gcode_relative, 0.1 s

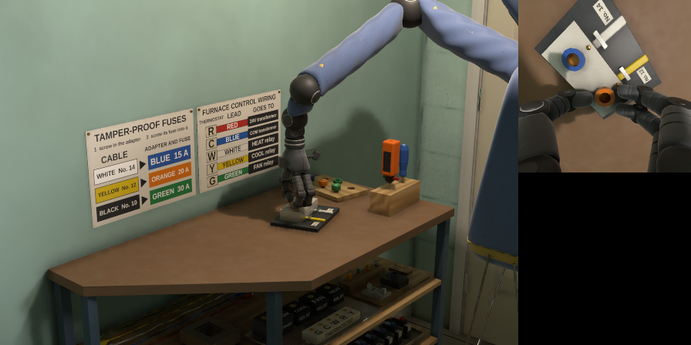R 734 151 57, 0 0 -100, -92 39 0, 34, tips 0 -29 159, 15 28 161, -15 27 160. Camera -669 1781 808, 66 -69 -29, -73 -69 -1

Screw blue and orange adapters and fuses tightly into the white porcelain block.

G91 G1 X-0.2 Y0.6 Z0.2 A-0.2 B0.1 C11.1 S33.9
